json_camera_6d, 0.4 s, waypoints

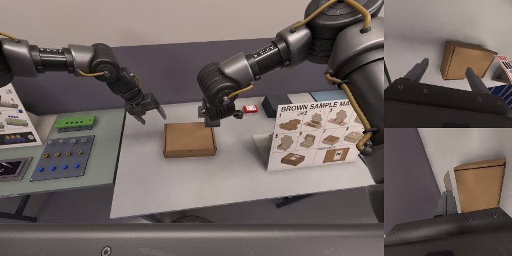R 63 -59 640, -3 -1 100, 5 100 1, 0. L -165 -39 680, 31 54 78, 95 -22 -22, 90. Base. Head 0 54. Camera 688, 0 -58 -81
{"right": {"position": [0.063, -0.059, 0.640], "rotation": [0.998, -0.053, 0.033, 0.052, 0.999, 0.011], "gripper": 0.000}, "left": {"position": [-0.165, -0.039, 0.680], "rotation": [-0.050, -0.812, 0.581, 0.949, -0.220, -0.225], "gripper": 0.090}, "base": [0.000, 0.000, 0.000], "head": [-0.001, 0.951]}

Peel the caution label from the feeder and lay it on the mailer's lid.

{"right": {"position": [-0.009, -0.029, 0.632], "rotation": [0.998, -0.044, 0.034, 0.041, 0.996, 0.074], "gripper": 0.000}, "left": {"position": [-0.164, -0.039, 0.680], "rotation": [-0.043, -0.818, 0.573, 0.949, -0.213, -0.232], "gripper": 0.090}, "base": [0.000, 0.000, 0.000], "head": [0.000, 0.950]}
